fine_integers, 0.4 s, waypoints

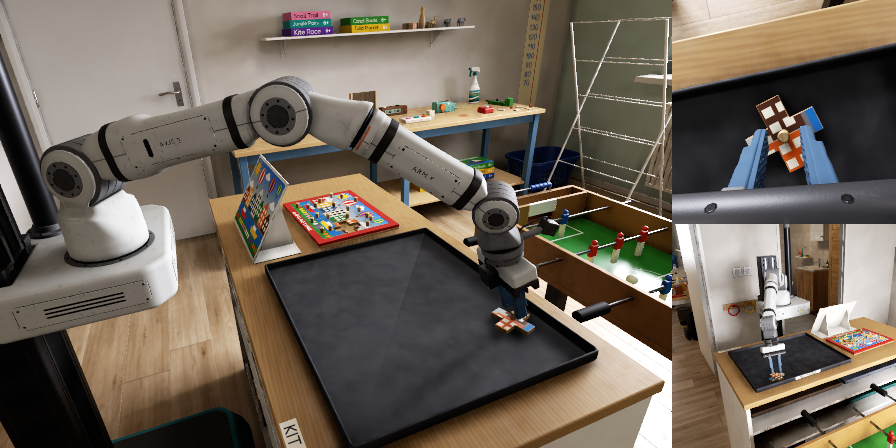R 757 -367 46, 30 -3 -95, -11 -99 0, 28. Base. Camera 235 -861 536, 30 85 -42, 93 -36 -5
75658,-36726,4566,30833,-1716,4796,2835,0,0,0

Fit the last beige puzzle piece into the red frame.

75644,-36782,3303,30828,-1713,4811,2835,-4,-1,0
